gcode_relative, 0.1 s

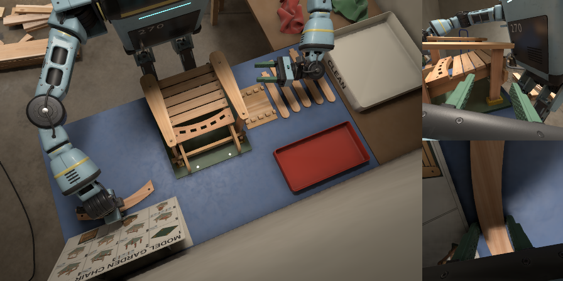R 612 -404 15, 0 -1 -100, -100 -1 0, 46. L 352 276 173, -35 -94 -2, -92 34 -19, 60. Base. Camera 782 -126 1112, -25 13 -96, 38 93 3

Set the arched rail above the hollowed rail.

T1 G91 G1 X0.0 Y0.0 Z0.0 A0.0 B0.0 C0.0 S5.9
